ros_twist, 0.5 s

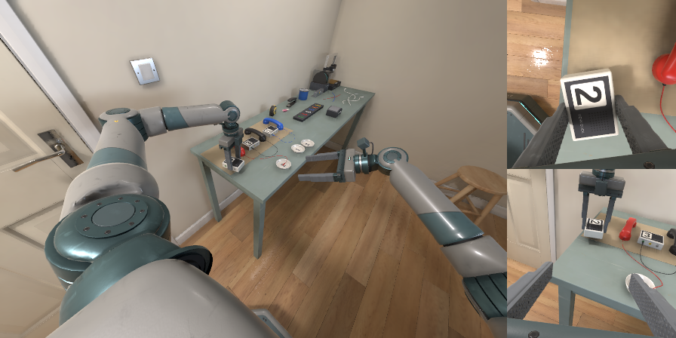R 614 232 926, -25 86 -44, 96 28 0, 110. L 524 549 826, 0 0 -100, 97 26 0, 65. Camera 118 59 1366, 55 49 -68, 67 -75 0

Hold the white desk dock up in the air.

right_twist: {linear: {x: 0.000, y: 0.000, z: 0.000}, angular: {x: 0.00, y: 0.00, z: 0.00}}
right_gripper: {position: 0.110}
left_twist: {linear: {x: 0.019, y: -0.070, z: 0.058}, angular: {x: -0.01, y: -0.01, z: -0.55}}
left_gripper: {position: 0.055}
